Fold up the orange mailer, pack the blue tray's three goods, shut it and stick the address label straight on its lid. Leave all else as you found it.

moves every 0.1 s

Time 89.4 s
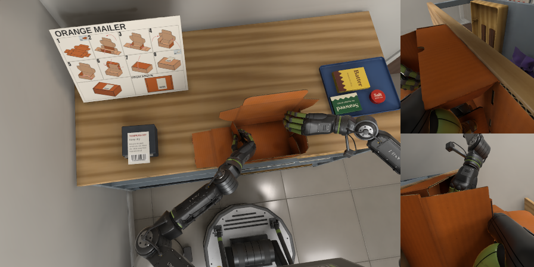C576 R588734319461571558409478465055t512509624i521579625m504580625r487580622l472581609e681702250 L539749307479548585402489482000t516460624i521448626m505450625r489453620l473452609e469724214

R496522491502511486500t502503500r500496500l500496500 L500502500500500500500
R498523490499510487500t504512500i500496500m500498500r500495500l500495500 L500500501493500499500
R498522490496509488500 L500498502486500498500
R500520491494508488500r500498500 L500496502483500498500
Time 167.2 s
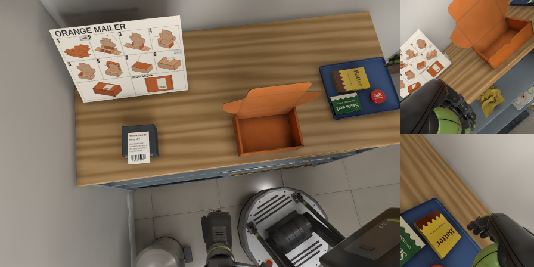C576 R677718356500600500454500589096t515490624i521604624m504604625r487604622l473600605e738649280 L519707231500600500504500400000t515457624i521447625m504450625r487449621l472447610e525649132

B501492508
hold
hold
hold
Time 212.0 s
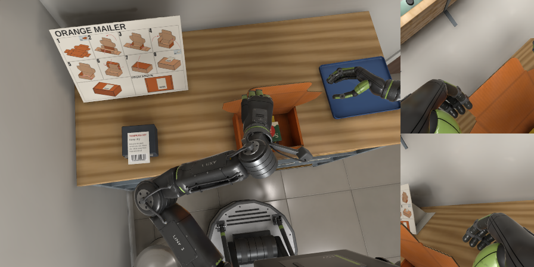C576 R614708339420557481479503598044t515518625i521576625m504576625r487577622l473579609e691683256 L545679310507595530490530405040t515481624i521425626m504425626r488426622l473423610e475681250

L535492533506495497500
L534497534506495497500
L534500536506495498500
L534502537
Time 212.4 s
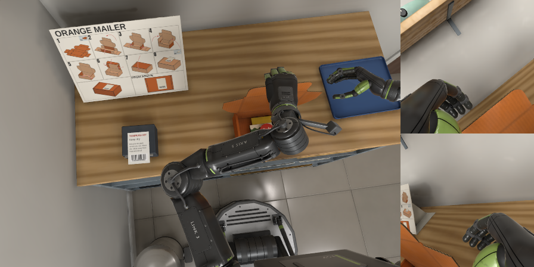C576 R614708339420557481479503598044t515518625i521576625m504576625r487577622l473579609e691683256 L561678327507593537498537407040t515481624i521425626m504425626r488426622l473423610e492680261

L530502533
L517501519
hold
hold
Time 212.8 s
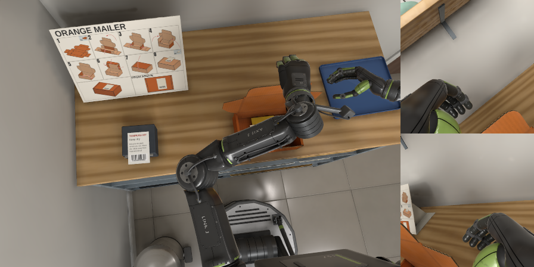C576 R614708339420557481479503598044t515518625i521576625m504576625r487577622l473579609e692683256 L568679334507592537498538407040t515481624i521425626m504425626r488426622l473423610e501679264

hold
hold
hold
R499499499
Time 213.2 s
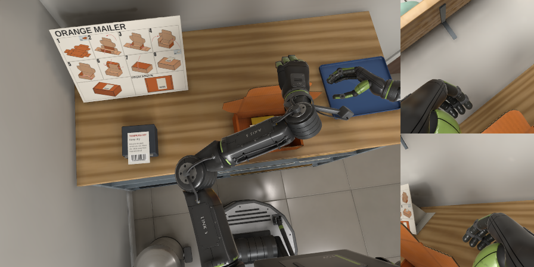C576 R614708339420557481479503598044t515518625i521576625m504576625r487577622l473579609e692683256 L567679334507592538498538408040t515481624i521425626m504425626r488426622l473423610e501679264

L498499499
hold
hold
hold
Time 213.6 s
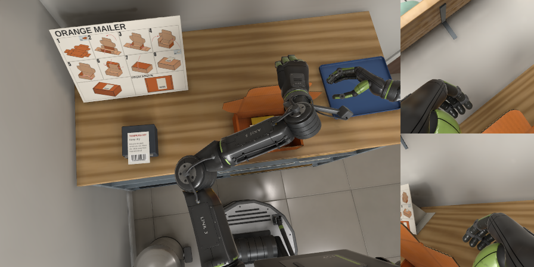C576 R614708339420557481479503598044t515518625i521576625m504576625r487577622l473579609e691683256 L567679334507592538498538408040t515481624i521425626m504425626r488426622l473423610e501679264

R498498498500500499500m500501500 L500501498
R495497496500500497500t500491500i500509500m500509500r500509500l500506500 L500511496501500499500
R492495494499499495500 L501522494502499499500t500498500i500501500m500501500r500503500l500504500
R490494492499499494500 L499525495501499500500t501493499i499504499m500502499
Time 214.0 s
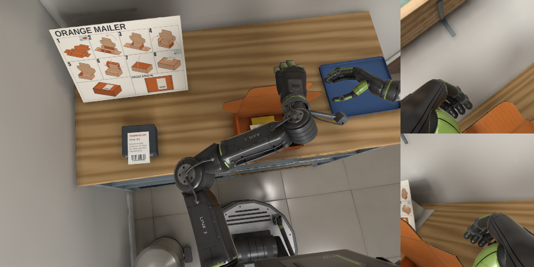C576 R612707338423561480479504598059t515510625i521584625m504584625r487585622l473584609e691681257 L568686333508592539499539408039t515480624i521426626m504426626r488427622l473425610e500683263

R490493492500499494500l500502500 L499520497t500494500i500505500m500505500r500505500
R491494492500499494500l500502500 L499511499i500505500m500505500r500505500l500504500
R491494493499499495500l500502500 Lt500498500i500505500m500506500r500506500l500504500
R491495493499499495500l500502500 L499499499t500497500i500505500m500505500r500506500l500505500
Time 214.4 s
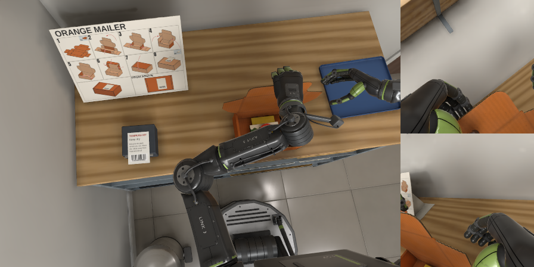C576 R608705335429567479478507597061t515509625i521585625m504585625r487586622l473587609e691678258 L568690333507592539499539408026t515474624i521433625m504433625r488434622l473430610e499687263

R490494492500499494500 Lt500491500i500510500m500505500r500506500l500505500
R490494492500499494500 Lt500491500i500504500m500505500r500506500l500506500
R490494493500499494500 Lt500497500i500505500m500505500r500506500l500506500
R490494492499499494500 Lt500497500i500505500m500505500r500506500l500506500
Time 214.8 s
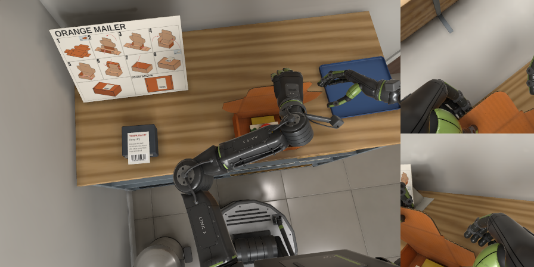C576 R605703332435573478477509597061t515509625i521585625m504585625r487586622l473588609e689674259 L568690333507592539499539408012t515467624i521440626m504439625r488442622l473438610e499687263

R491495493499499494500 L499499497502500500500t500497500m500505500r500506500l500506500
R495496495 L500500491508500500500t500496500i500506500m500506500r500506499l500506500
L500503485515500499500t500496500i500506500m500506500l500506500
L501505482518500499500t500496500i500503500m500506500
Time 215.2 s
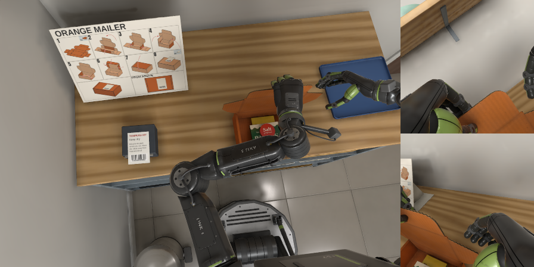C576 R603702331438575477477511597061t515509625i521585625m504585625r487586622l473588609e688672260 L568690329508584553499553415004t515464625i521444627m504446626r488448621l473445610e496690261

L501507482518500499500t500496499i499504498m500501499r500503500l500505499
L500510483518500500500t501489496i499509496m501501498
L500512485518500500500t502483493i499513495m501502498l500502499
L500514487518500499500t502482493i499513495m500503498r500503499e493522488
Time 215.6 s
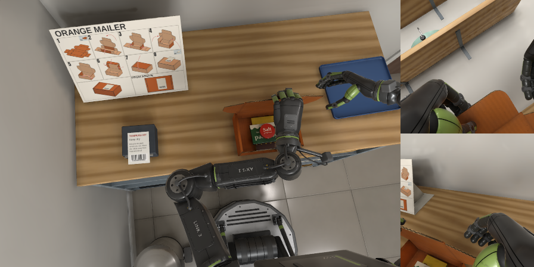C576 R603702331438575477477511597061t515509625i521585625m504585625r487586622l473588609e688672260 L569692323508566575499575434000t516460623i521445626m504447624r488449622l472447609e492700256

R498499500 L500517488518500499500t502484493r500504498l501502499e494523487
L500520490518499499500t501485494m500504498l502502499e496525486
L499521492518499499500t501487495i499513495r501505498
L499523495518500500500r502506497
